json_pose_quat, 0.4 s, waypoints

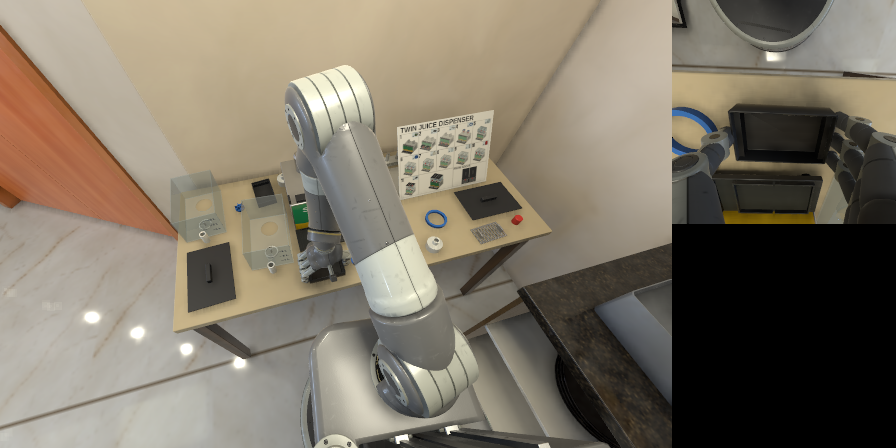R 441 124 35, 10 2 -99, -11 99 1, 124, tips 0 -77 176, 30 71 178, 0 71 178, -30 71 178. Base. Camera 11 148 920, 56 -8 -82, -15 -99 0
{"arm": {"position": [0.441, 0.124, 0.035], "rotation": [0.052, -0.055, 0.997, 0.008], "gripper": 0.124, "thumb": [0.000, -0.077, 0.176], "index": [0.030, 0.071, 0.178], "middle": [0.000, 0.071, 0.178], "ring": [-0.030, 0.071, 0.178]}, "base": [0.000, 0.000, 0.000]}

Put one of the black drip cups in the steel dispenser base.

{"arm": {"position": [0.528, 0.023, 0.101], "rotation": [0.052, -0.059, 0.997, 0.008], "gripper": 0.109, "thumb": [0.000, -0.048, 0.178], "index": [0.030, 0.056, 0.179], "middle": [0.000, 0.055, 0.179], "ring": [-0.030, 0.057, 0.179]}}
